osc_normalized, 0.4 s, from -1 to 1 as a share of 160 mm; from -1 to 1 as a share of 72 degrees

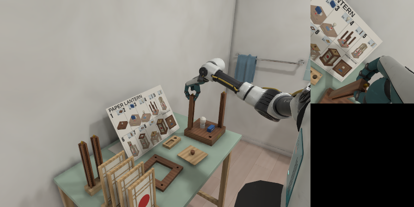R 496 -647 257, 5 -11 -99, 99 -16 7, 15, tips 16 31 124, 23 62 125, 7 62 125, -10 43 56, -22 42 51. Base. Camera 123 332 714, 48 -77 -43, -86 -51 -4

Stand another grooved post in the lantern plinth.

[0.037, -0.055, -0.005, 0.021, 0.016, 0.001, 0.99, 0.000, 0.000, 0.000, 0.000, 0.000, 0.000, 0.000, 0.000, 0.000, 0.000, 0.000, 0.000, 0.000, 0.000, 0.000, 0.000, 0.000, 0.000]
